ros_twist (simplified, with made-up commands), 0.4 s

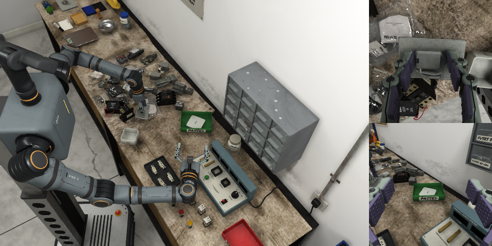R 618 24 300, 13 99 -2, 99 -13 -1, 101. L 369 403 114, 10 1 -99, -6 -100 -2, 48. Camera 568 -803 1524, 1 61 -79, 100 -3 -1

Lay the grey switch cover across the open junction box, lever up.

right_twist: {linear: {x: 0.000, y: 0.000, z: 0.000}, angular: {x: 0.00, y: 0.00, z: 0.00}}
right_gripper: {position: 0.101}
left_twist: {linear: {x: -0.117, y: -0.187, z: -0.015}, angular: {x: -0.07, y: -0.32, z: -0.23}}
left_gripper: {position: 0.037}
